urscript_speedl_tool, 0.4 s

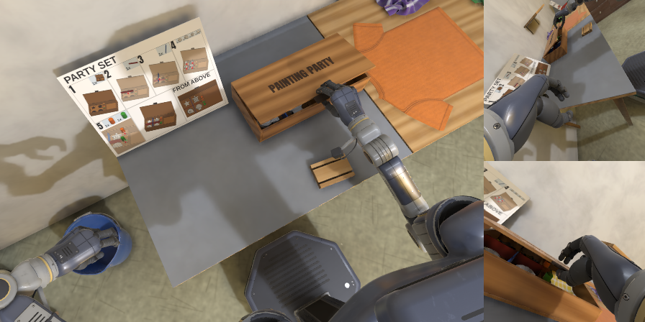R 233 803 475, -34 67 66, -31 -74 60, 18, tips 15 30 124, 24 64 125, 7 63 126, -10 40 66, -21 39 60. L -347 773 33, 10 99 10, -69 14 -71, 29, tips 14 -25 124, 24 -69 125, 7 -69 125, -10 -40 66, -21 -39 59. Base. Camera 946, -1 95 32, 100 1 0

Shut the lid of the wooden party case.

speedl(in_tool([0.000, -0.017, 0.013, -0.01, 0.00, 0.00]), a=5) # right
rq_move(211) # right
set_thumb([0.000, 0.000, 0.000]) # right
set_index([0.000, 0.000, 0.000]) # right
set_middle([0.000, 0.000, 0.000]) # right
set_ring([0.000, 0.000, 0.000]) # right
set_little([0.000, 0.000, 0.000]) # right
speedl(in_tool([0.000, 0.000, 0.000, 0.00, 0.00, 0.00]), a=5) # left
rq_move(178) # left
set_thumb([0.000, 0.000, 0.000]) # left
set_index([0.000, 0.000, 0.000]) # left
set_middle([0.000, 0.000, 0.000]) # left
set_ring([0.000, 0.000, 0.000]) # left
set_little([0.000, 0.000, 0.000]) # left
set_base([0.000, 0.000, 0.000])
